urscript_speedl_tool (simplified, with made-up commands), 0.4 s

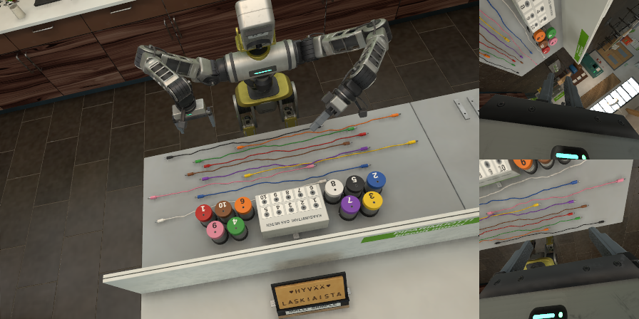R -324 960 703, 0 100 0, -99 0 -15, 110. L 94 903 614, -73 54 -42, -12 -71 -69, 21. Base. Camera 1351, -15 86 49, 99 17 0

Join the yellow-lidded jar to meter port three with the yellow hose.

right: speedl(in_tool([0.000, 0.000, 0.000, 0.00, 0.00, 0.00]), a=5)
right: rq_move(0)
left: speedl(in_tool([0.154, 0.123, -0.069, -0.96, -0.10, -1.11]), a=5)
left: rq_move(207)
set_base([0.000, 0.000, 0.000])
